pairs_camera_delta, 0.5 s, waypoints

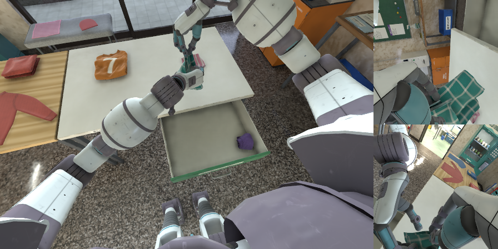R 3 -307 602, 0 43 90, -97 23 -11, 0, tips 22 50 153, 29 66 156, 5 63 154. L 1 -238 669, -23 -56 79, -97 23 -11, 36, tips 21 -30 153, 30 -86 155, 6 -87 155. Base. Head -15 64. Camera 1512, 0 -44 -90

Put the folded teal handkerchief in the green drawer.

R: position x=+0 y=+0 z=+0 thumb thumb_x=+4 thumb_y=+31 thumb_z=-14 index index_x=+0 index_y=-26 index_z=-12 middle middle_x=+1 middle_y=-9 middle_z=-5 | L: position x=+0 y=+0 z=+0 grip=-12 thumb thumb_x=+0 thumb_y=-5 thumb_z=+0 index index_x=+0 index_y=+8 index_z=+0 middle middle_x=+0 middle_y=+7 middle_z=+0 | head pan=+0.1 tilt=-0.1
